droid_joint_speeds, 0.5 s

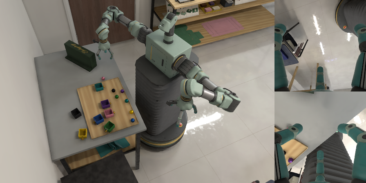R joints 111 89 -102 136 -124 118 11, 288 -401 131, 0 0 -100, -100 7 0, 83, tips 0 -50 147, 43 25 147, -43 25 147. L joints 148 79 -111 116 -133 159 -118, 301 427 309, 0 0 -100, 0 -100 0, 142, tips 0 82 147, 71 -41 147, -71 -41 147. Torso joints 286. Base. Camera 974 855 1467, -39 -48 -79, -78 62 1

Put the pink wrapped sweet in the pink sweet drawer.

[-0.26, -0.73, -0.19, -0.30, -0.01, -0.42, 0.41, 0.42, 0.000, 0.000, 0.000, 0.000, 0.000, 0.000, 0.000, 0.000, 0.000, 0.01, 0.00, 0.00, 0.01, 0.00, 0.01, 0.00, 0.00, 0.000, 0.000, 0.000, 0.000, 0.000, 0.000, 0.000, 0.000, 0.000, 0.001, 0.000, 0.000, 0.000]
